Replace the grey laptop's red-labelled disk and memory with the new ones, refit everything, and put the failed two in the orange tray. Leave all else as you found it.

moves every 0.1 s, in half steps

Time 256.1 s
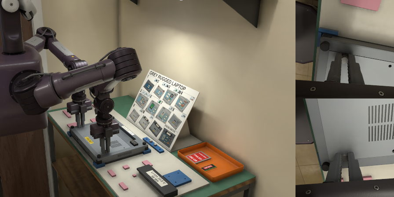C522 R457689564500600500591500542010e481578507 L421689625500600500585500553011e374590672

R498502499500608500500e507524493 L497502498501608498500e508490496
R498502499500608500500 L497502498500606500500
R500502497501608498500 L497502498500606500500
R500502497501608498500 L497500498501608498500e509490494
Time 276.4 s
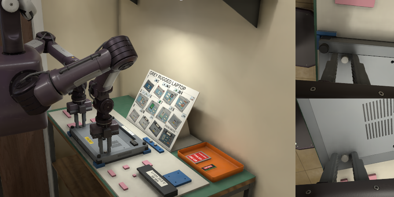C522 R457689565500600500592500539023e477569513 L421689625500600500585500552023e372596673

R500498497500394500500e502504497 L498498499500394500500
R500500497500394500500 L498498496500394500500
R500500497500394500500e502502501 L500498497500394500500
R498498499500396500492 L498498499500396500492
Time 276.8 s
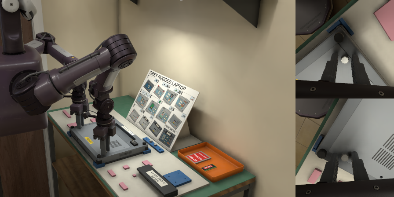C522 R457689564500600500525500597023e477569512 L421689625500600500512500599023e372596674

R498498499500404500500 L500498497500404500500
R498498499500420500500 L498500496500420500500
R498500499500452500500 L498498499501452498500e504498498
R500500497
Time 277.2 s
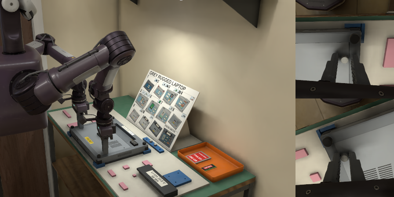C522 R457689565500600500471500596015e475566514 L421689625500600500458500591023e372597674

R500498497500498500494 L500498497500498500493
R500498497
R500498497500500500495 L498500499500500500495
hold
R500498497501502498495 L498500499500500500495
